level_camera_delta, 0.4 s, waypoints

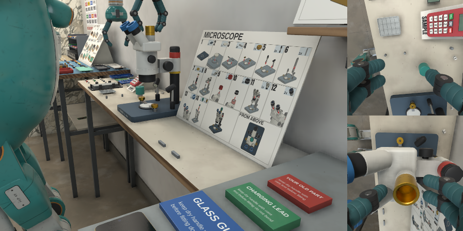R -80 10 977, 1 100 1, 84 -2 54, 45, tips 0 -32 145, 12 31 146, -12 31 147. L -238 76 1232, -1 100 0, 94 1 33, 51, tips 0 35 146, 12 -34 146, -12 -33 146. Base. Camera 305, 0 31 95, 100 0 0

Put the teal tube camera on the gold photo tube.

R503480493500500500501t500499500i500500500m500501500 L516525491500500499501t500500500i500500500m500500500 B500500500
